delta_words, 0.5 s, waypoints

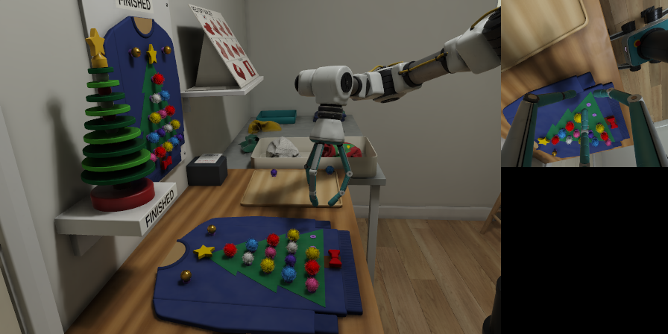R 153 382 829, -15 97 -22, 45 -13 -88, 39, tips 0 -26 199, 23 13 199, -22 13 199. Base. Camera 1281, -2 32 95, 100 6 0

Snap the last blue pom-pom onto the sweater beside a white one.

R right 57 away 212 ccw 8 open 1t500500500i500500500m500500500 B500500500
